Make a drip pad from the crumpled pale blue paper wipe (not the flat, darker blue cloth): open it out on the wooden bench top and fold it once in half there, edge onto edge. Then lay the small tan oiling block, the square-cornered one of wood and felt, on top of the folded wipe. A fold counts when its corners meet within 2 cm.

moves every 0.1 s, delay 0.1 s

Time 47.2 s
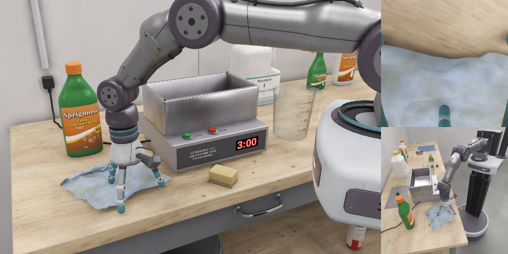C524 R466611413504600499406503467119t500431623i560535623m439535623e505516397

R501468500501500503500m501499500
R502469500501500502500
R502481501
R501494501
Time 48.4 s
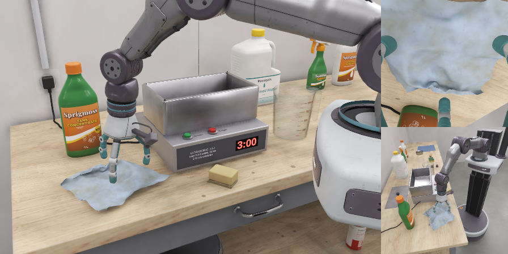C524 R457599423485599507410489458096t500445624i548528624m453527623e507510400

R479501527508494512500t500505500i497498500m503498500
R480501526508495511500t500498500i495497500m506497500
R481501524508495510500t500510500i480488498m520488498
R484501521507496509500t500501500i498499500m503498500
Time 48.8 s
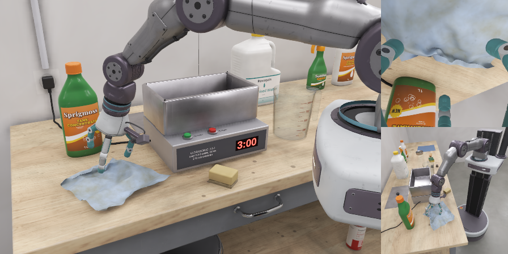C524 R448600433470594516415481450087t500449624i543525624m457525623e508514403

R487501517506497507500t500515499i486492499m513492499
R493500511504498505500t500497499i509505500m490506500
hold
hold
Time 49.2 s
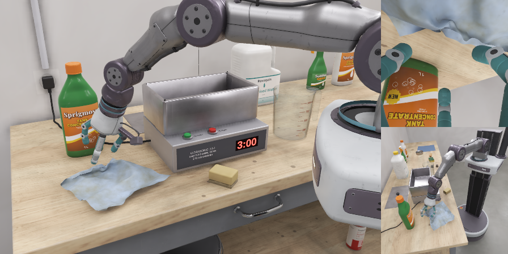C524 R442600441460589522420478444070t500456623i535520624m465520623e508519405

Rt500497500
R501501500t500497500i504502500m497502500
R501509500500499500500
R501518501
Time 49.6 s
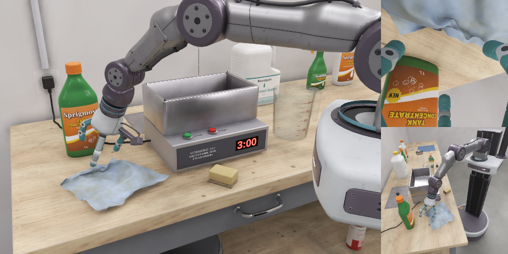C524 R442600441459589523420478444085t500451623i542524623m457525623e508520405

R499521502
R498518503500500500500
R499512502
R500507501t500496500i504502500m496502500
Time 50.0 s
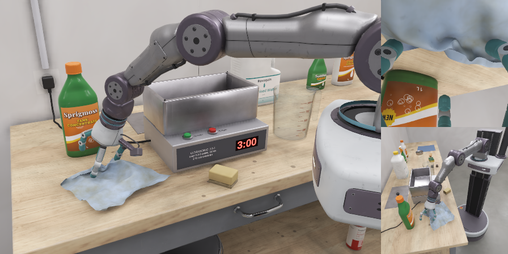C524 R441609441460589522420478444088t500449623i544525623m456525623e508530405

R504503500i505503500
R507503502500502500500
R509502503t500494500i512507499m494503500
R511502502500501500500t500497500i511506499m497502500
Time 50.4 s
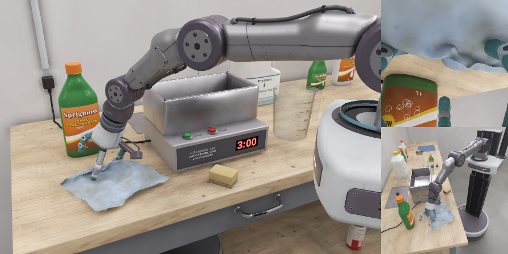C524 R441609441459589523420477445093t500445623i544525623m453527623e507530405

R512501503500501500500t500492500i518510498m492504500
R512501503t500497500i514508498m498501500
R511502503500501499500t500490500i520512495m492505500
R510502503t500493500i516510494
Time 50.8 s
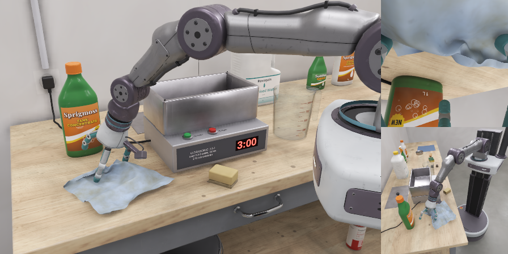C524 R444609441459588523419477447110t500438623i554531624m446531623e508525405

R508502503i514508494
R506500503i501500499
R505492500t500497499i492495504
R504482498i491495504
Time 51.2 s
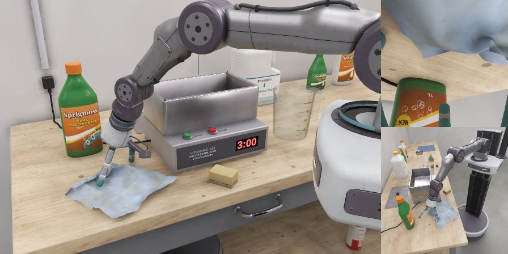C524 R447609442461589523418478447119t500432623i568539619m440534623e509521406

R505476498i493496503
R505477498t500501500
R504486499
R502495499
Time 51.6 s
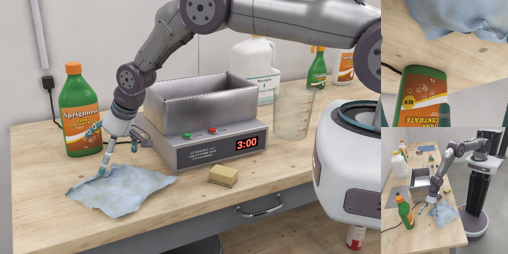C524 R448600441460589523418477447119t500431623i560535623m440534623e510513406

hold
hold
R503500488497498495500t500505500i495497500m505497500
R505500476494496490500t500513500i489494500m510494500
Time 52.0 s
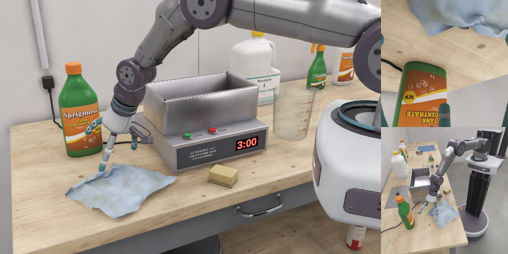C524 R449599440461589523418478447119t500432623i559534623m441534623e509512405

R505499472494495489500i490494500
R505500473494495489500t500510500i491495499m509495499
R504500476495496489500t500506500i491495500m509495500
R504500479495496490500t500505500i490494500m509495500
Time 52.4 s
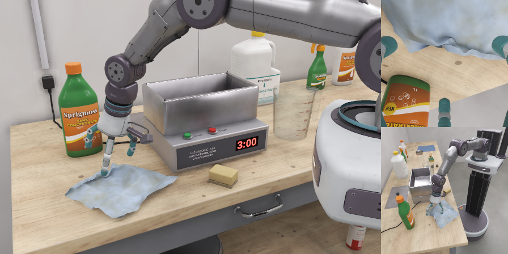C524 R450600428475596512419487443095t500446623i547527623m453527623e507513400

R503500481496496492500t500504500i489494500m510494500
R503500483497497493500t500505500i490494500m510494500
R503500485497498494500t500507500i496498500m504498500
R503500488498498495500t500508500i496498500m504498500
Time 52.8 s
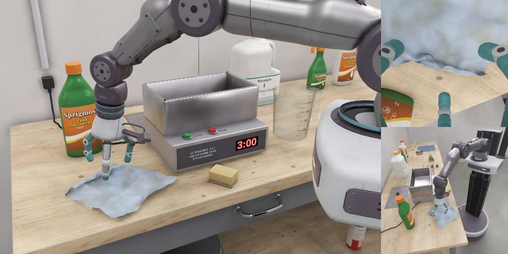C524 R451600420487599506421493439074t500452623i535520623m464521623e505515397

R503500491498498496500t500509500m503498500
R502500493498499496500t500500501i494497499m506497499
R502500495499499497500t500511498i481489495m519489495
R502499498t500505499i494497499m505497499
